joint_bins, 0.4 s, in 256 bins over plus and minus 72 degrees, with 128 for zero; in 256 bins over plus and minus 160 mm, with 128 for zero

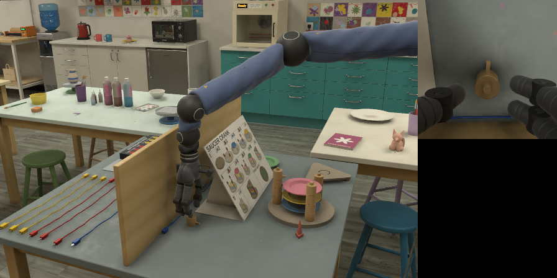R joints 87 -6 -116 53 -67 13 68, 889 166 72, -1 0 -100, 8 100 0, 47, tips 0 -36 177, 15 34 178, -15 34 178. Torso joints 783. Base. Camera 311 1338 786, 37 -86 -34, -92 -39 -2

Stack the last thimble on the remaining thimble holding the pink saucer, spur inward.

124 126 127 123 130 127 126 54 128 134 128 128 122 128 128 123 128 128 128 128 128
